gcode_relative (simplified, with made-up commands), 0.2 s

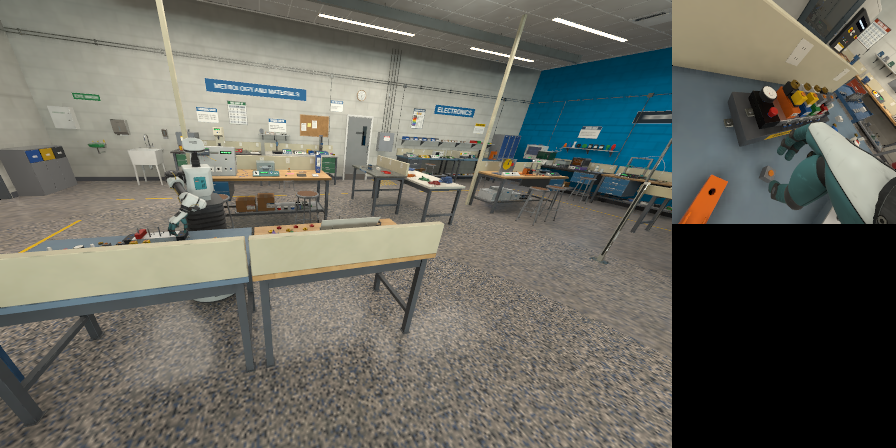R 656 -224 137, -2 -2 -100, 35 -94 1, 38, tips 15 20 124, 24 73 125, 6 73 125, -10 40 66, -21 39 59. Base. Camera 2268 -238 819, -72 57 -40, 60 80 6

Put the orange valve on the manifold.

G91 G1 X2.3 Y5.1 Z-4.5 A0.0 B0.1 C6.2 S49.3
M100 (thumb) 0.2 -6.0 0.0
M100 (index) 0.0 6.1 0.0
M100 (middle) 0.0 7.1 0.0
